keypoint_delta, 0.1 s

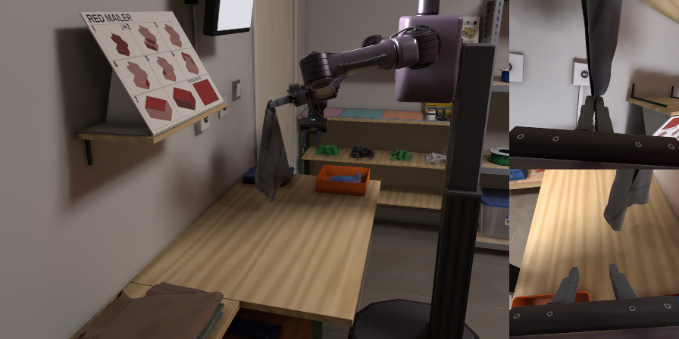R 219 519 1871, -22 71 -67, -95 0 31, 45. L 57 315 1691, -96 26 -13, 13 0 -99, 3. Base. Camera 1512, -1 32 95, 100 2 0

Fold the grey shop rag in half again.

R500500500 L500500500499500504501500496 B500500500
